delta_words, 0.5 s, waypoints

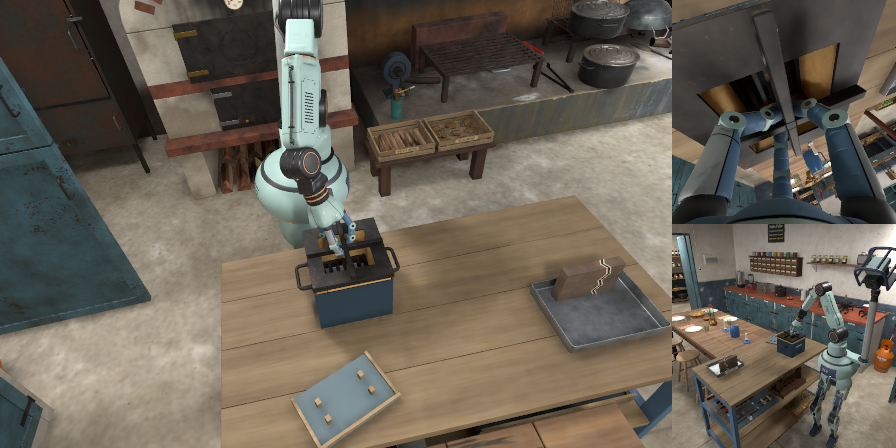R -48 813 758, 32 93 -20, 78 -38 -50, 13, tips 0 -10 144, 16 5 147, -17 5 147. Base. Camera 1006, -6 69 72, 100 8 0

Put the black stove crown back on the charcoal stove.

R right 1 down 3 away 1 tipaway 0 close 13t500503498i495498497m505498497 B500500500
